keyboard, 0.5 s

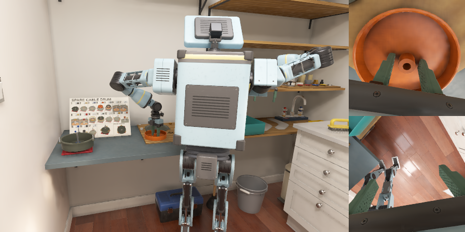R 600 242 1414, 0 100 0, 99 0 -17, 110. L -122 527 1482, 0 100 -1, 75 0 -67, 42. Base. Camera 1359, 1 25 97, 100 -3 0

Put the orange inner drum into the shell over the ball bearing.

L> f1 x28
